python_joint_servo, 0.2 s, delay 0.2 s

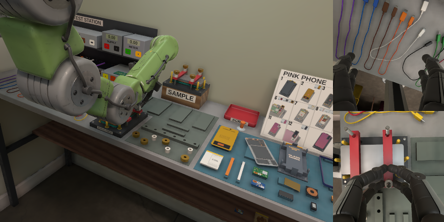R joints -9 15 29 67 149 140 136, 551 -30 72, -4 37 -93, 99 13 0, 0, tips 18 -7 146, 18 6 146, -18 14 146, -18 -14 146. L joints 34 10 74 24 127 138 -147, 496 480 145, 0 0 -100, 50 -87 0, 126, tips 18 74 147, 18 -74 147, -18 -74 147, -18 74 147. Torso joints 742. Base. Camera -122 -545 498, 77 43 -46, 54 -84 11
right.servo_j([-0.153, 0.267, 0.513, 1.163, 2.604, 2.444, 2.367])
right.gripper.move(0.000)
right.move_thumb(0.018, -0.007, 0.146)
right.move_index(0.018, 0.006, 0.146)
right.move_middle(-0.018, 0.014, 0.146)
right.move_ring(-0.018, -0.014, 0.146)
left.servo_j([0.597, 0.167, 1.299, 0.419, 2.223, 2.412, -2.567])
left.gripper.move(0.126)
left.move_thumb(0.018, 0.074, 0.147)
left.move_index(0.018, -0.074, 0.147)
left.move_middle(-0.018, -0.074, 0.147)
left.move_ring(-0.018, 0.074, 0.147)
torso.move(0.742)
base.move(0.000, 0.000, 0.000)

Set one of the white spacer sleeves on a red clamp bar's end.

right.servo_j([-0.152, 0.269, 0.515, 1.161, 2.602, 2.448, 2.364])
right.gripper.move(0.021)
right.move_thumb(0.018, -0.019, 0.146)
right.move_index(0.018, 0.019, 0.146)
right.move_middle(-0.018, 0.020, 0.146)
right.move_ring(-0.018, -0.020, 0.146)
